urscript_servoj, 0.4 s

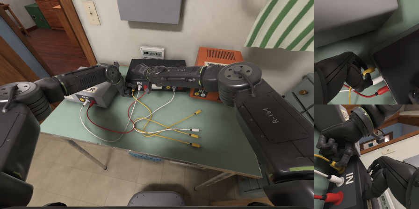R joints 90 6 -116 63 9 -13 71, 694 97 101, 61 13 -78, 38 82 44, 16, tips 6 18 89, 14 58 91, 5 37 62, -8 34 55, -18 33 50. L joints 82 33 -98 67 99 -55 131, 646 131 35, 26 -81 -53, -1 -55 84, 2, tips 15 -29 90, 16 -48 91, 6 -38 53, -8 -36 47, -19 -36 43. Torso joints 740. Base. Head 0 50. Camera 127 0 528, 64 0 -77, 0 -100 0
servoj([1.5730, 0.1056, -2.0209, 1.0992, 0.1503, -0.2355, 1.2322]) # right
rq_move(203) # right
set_thumb([0.006, 0.018, 0.089]) # right
set_index([0.014, 0.058, 0.091]) # right
set_middle([0.005, 0.037, 0.062]) # right
set_ring([-0.008, 0.034, 0.055]) # right
set_little([-0.018, 0.033, 0.050]) # right
servoj([1.4339, 0.5786, -1.7174, 1.1740, 1.7230, -0.9641, 2.2941]) # left
rq_move(250) # left
set_thumb([0.015, -0.029, 0.090]) # left
set_index([0.016, -0.048, 0.091]) # left
set_middle([0.006, -0.038, 0.053]) # left
set_ring([-0.008, -0.036, 0.047]) # left
set_little([-0.019, -0.036, 0.043]) # left
set_torso([0.740])
set_base([0.000, 0.000, 0.0000])
set_head([-0.0015, 0.8729])

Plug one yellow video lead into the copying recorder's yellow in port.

servoj([1.5332, 0.1129, -1.9809, 1.0852, 0.1078, -0.2319, 1.2314]) # right
rq_move(187) # right
set_thumb([0.015, 0.013, 0.090]) # right
set_ring([-0.008, 0.033, 0.055]) # right
set_little([-0.017, 0.033, 0.049]) # right
servoj([1.4275, 0.5399, -1.6998, 1.0911, 1.7548, -0.9963, 2.2350]) # left
rq_move(255) # left
set_thumb([0.018, -0.048, 0.078]) # left
set_index([0.020, -0.030, 0.078]) # left
set_ring([-0.008, -0.035, 0.047]) # left
set_little([-0.018, -0.036, 0.043]) # left
set_base([0.000, 0.000, 0.0002])
set_head([0.0001, 0.8722])
